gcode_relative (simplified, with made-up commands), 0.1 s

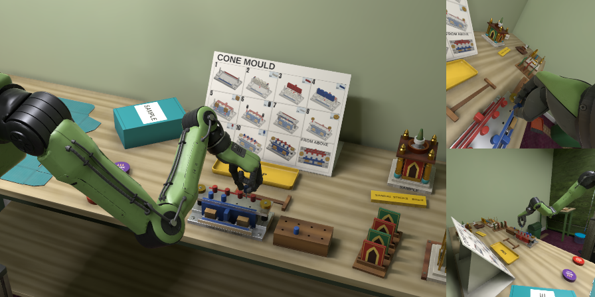R 464 -448 130, 2 -5 -100, 27 -96 6, 6, tips 15 35 124, 24 57 126, 6 55 126, -10 41 60. Base. Camera -752 -995 1180, 73 37 -57, 45 -89 1

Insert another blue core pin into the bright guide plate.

G91 G1 X-1.6 Y5.9 Z-3.1 A0.2 B0.1 C1.0 S0.0
